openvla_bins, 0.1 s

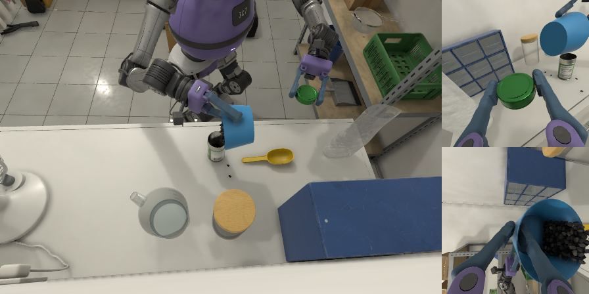R 35 -72 588, 88 47 -1, -13 25 96, 3. L 249 -149 697, -33 91 -25, -94 -32 10, 63. Camera 742, 5 -45 -89

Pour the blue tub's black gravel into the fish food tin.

128 120 132 110 131 128 1 129 128 128 128 128 128 137
